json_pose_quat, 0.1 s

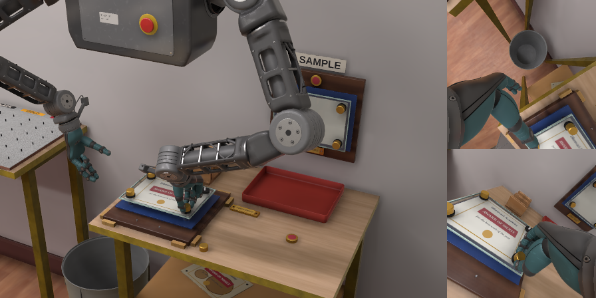R 31 -83 74, 0 0 -100, 100 1 0, 14, tips 16 32 124, 23 61 124, 6 61 124, -10 40 62. L 89 241 94, 0 -87 -50, 0 -50 87, 96, tips 15 12 123, 24 -106 124, 6 -106 125, -10 -41 66. Base. Camera -1231 -764 1025, 80 36 -47, 42 -91 1
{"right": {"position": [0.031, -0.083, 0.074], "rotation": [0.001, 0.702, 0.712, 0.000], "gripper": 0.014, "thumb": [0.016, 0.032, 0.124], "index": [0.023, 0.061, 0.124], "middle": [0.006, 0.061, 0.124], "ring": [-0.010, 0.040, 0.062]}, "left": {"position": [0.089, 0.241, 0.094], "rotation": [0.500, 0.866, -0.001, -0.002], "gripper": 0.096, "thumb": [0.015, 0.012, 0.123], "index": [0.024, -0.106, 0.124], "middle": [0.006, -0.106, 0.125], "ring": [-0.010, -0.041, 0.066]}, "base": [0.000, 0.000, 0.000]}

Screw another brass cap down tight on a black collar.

{"right": {"position": [0.033, -0.082, 0.075], "rotation": [0.001, 0.768, 0.641, 0.000], "gripper": 0.000, "thumb": [0.020, 0.070, 0.104], "index": [0.021, 0.042, 0.117], "middle": [0.005, 0.043, 0.115], "ring": [-0.010, 0.040, 0.059]}, "left": {"index": [0.024, -0.106, 0.125], "ring": [-0.010, -0.040, 0.065]}}
